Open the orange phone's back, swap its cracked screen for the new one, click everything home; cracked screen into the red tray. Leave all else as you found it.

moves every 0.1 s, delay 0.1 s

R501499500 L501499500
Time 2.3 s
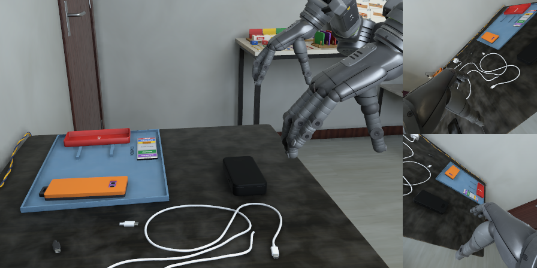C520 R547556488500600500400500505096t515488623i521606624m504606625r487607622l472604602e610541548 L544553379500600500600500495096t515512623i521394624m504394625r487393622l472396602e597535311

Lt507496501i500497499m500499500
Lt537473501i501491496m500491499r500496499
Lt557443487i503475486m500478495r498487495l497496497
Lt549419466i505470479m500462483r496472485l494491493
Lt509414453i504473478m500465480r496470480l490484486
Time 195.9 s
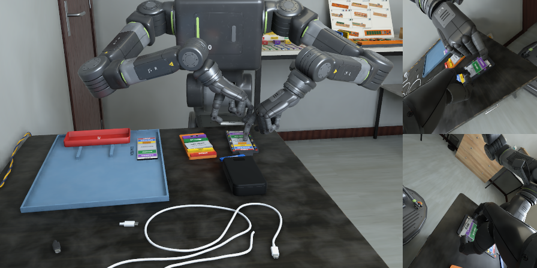C520 R518595526500600499599500512034t521516614i514583614m507546563r490543556l478542551e426566546 L544600506504600500600496506000t533423594i529391621m506459564r490463559l478463555e624565553

R449500487501486500500 L490505501i497517505
R451500487501487500500 L490505500i497513503
R458503489501489500500 L491504500i497508501
R472509493500492500500 L493501500i498502500
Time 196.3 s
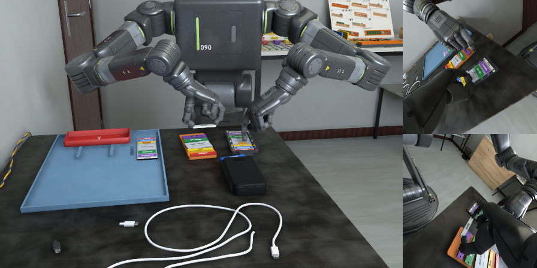C520 R499595520500600500595499530034t519516613i514584614m507546563r490543556l478542551e416564551 L539598506507600501600493506000t533423594i527407626m506459564r490463559l478463555e621564550

R486513497t501535484i508459481 L495497500
R495510499 L497491500i499492499
R499504500500500501500 L500485501i500491499
L510484501499498499500i502487497
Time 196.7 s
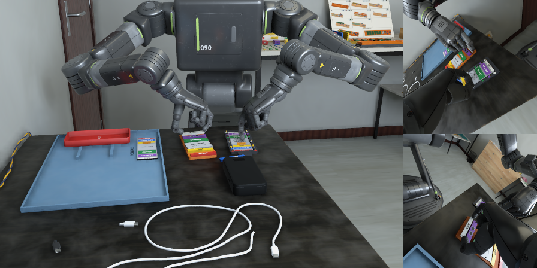C520 R493599518501600500594499535033t518517613i514584614m507546563r490543556l478542551e413565554 L538596506510599501599490507000t533423594i526404625m506459564r490463559l478463555e619563547

L523488500500496499500i503490497
L536489499500494500500i502492497
Rt501534485i508458481 L543487499500492500500
L546486499500492500500
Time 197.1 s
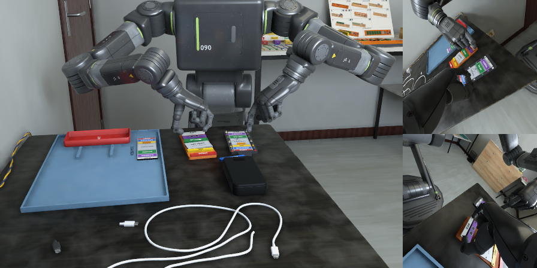C520 R493599518500600501594500535033t518517613i514584613m507546563r490543556l478542551e413564554 L548591506511599501599489513000t533423594i528392622m506459564r490463559l478463555e624560550

L544487499500492500500
L534489499500494500500
L523492499500496499500
L512496499
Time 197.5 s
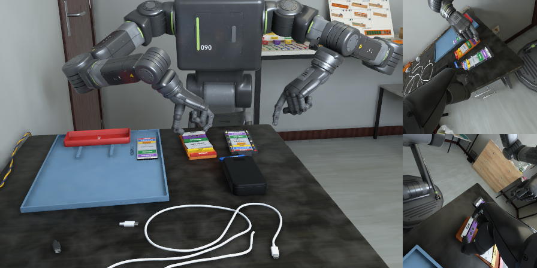C520 R493599518500600501594500535033t517517613i514584614m507546563r490543556l478542551e413564554 L564586505510599502597490522000t533423594i528391621m506459564r490463559l478463555e634555560

hold
hold
hold
Rt501534485
hold
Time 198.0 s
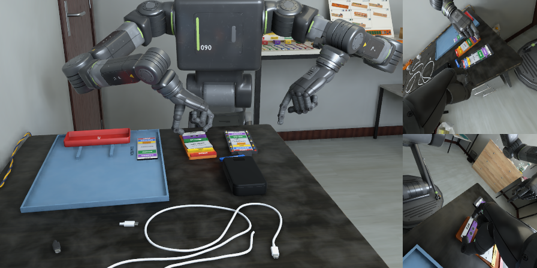C520 R493599518500600501594500535033t517517613i514584614m507546563r490543556l478542551e413565554 L566585505511599502597489523000t533423594i528391621m506459564r490463559l478463555e636554561

R500499502e498497500 L499499502
hold
hold
R499499501
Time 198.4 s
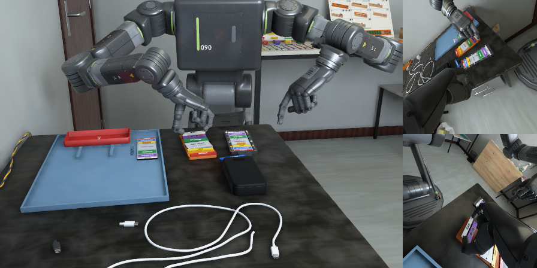C520 R493599518500600501594500535033t516517613i515585614m507546563r490543556l478542551e413564554 L566585505511599502597489523000t533423594i528391621m506459564r490463559l478463555e636554561

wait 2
Rt500519494i504476494
Rt500500499i500499500
Rt500500502i499502502
Rt500500503i499503503
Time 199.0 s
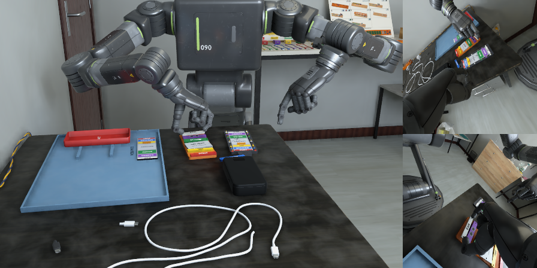C520 R493599518500600501594500535034t516516613i515584614m507546563r490543556l478542551e413564554 L566585505511599502597489523000t533423594i528391621m506459564r490463559l478463555e636554561

Rt500499503i500503503m500500501r500500501
Rt500496502i500500502m500499505r500500503l500500503
Rt500495501m500499506r500498506l501498505
Rt499495501m500500506r500499503l501497506
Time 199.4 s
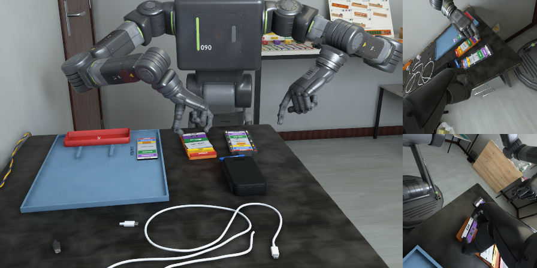C520 R493599518500600501594500535037t516514617i515587617m507545566r490543558l478542553e413564554 L566585505511599502597489523000t533423594i528391621m506459564r490463559l478463555e636554561

Rt499496500m500500505r500498505
Rm500499505r500498503l500500502
Rr500498503l500500502
R500498501500501500500t500502497i500496496r500500503 L501499501
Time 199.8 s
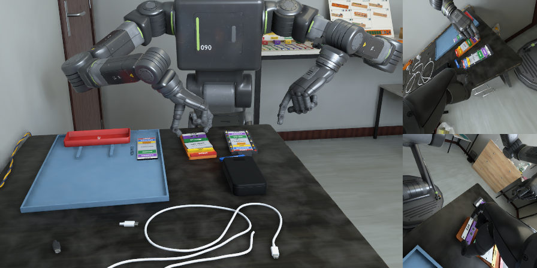C520 R493599518500600501594500535041t515509617i514586618m507544573r490540564l479539558e413564554 L566585505511599502597489523000t533423594i528391621m506459564r490463559l478463555e636554561

R504492499500507500500t501508490i501491490 L509499500
R509485496500516500500t502511490i502488491 L517499499
R517487491499529500500t502510493i502490495 L520498499
R523494488499540500500t501509498i501491499 L518499500
